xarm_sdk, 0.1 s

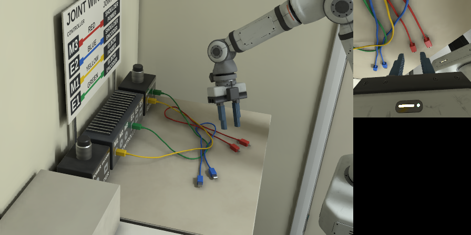R 492 91 73, -33 26 -91, -63 -78 1, 36. Camera 103 1393 868, 35 -79 -50, -90 -43 6
arm.set_servo_cartesian([492.2, 91.2, 73.1, 179.7, 24.9, -39.1])
arm.set_gripper_position(276)

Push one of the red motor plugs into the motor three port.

arm.set_servo_cartesian([486.4, 95.3, 57.5, 180.1, 25.2, -34.1])
arm.set_gripper_position(222)
